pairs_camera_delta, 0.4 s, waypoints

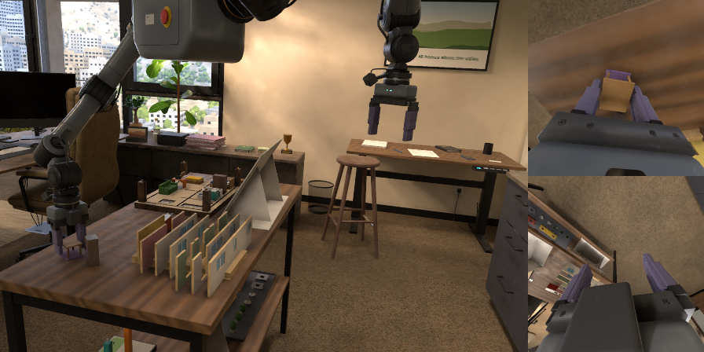R 324 -111 1058, -5 97 25, 63 23 -74, 94. L -550 199 1166, -5 97 25, 65 -16 74, 53. Base. Camera 544, 5 -97 -25

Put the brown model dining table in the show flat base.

L: position x=+0 y=-4 z=-1 rotation rx=+0.0 ry=+0.0 rz=+0.1 grip=-20
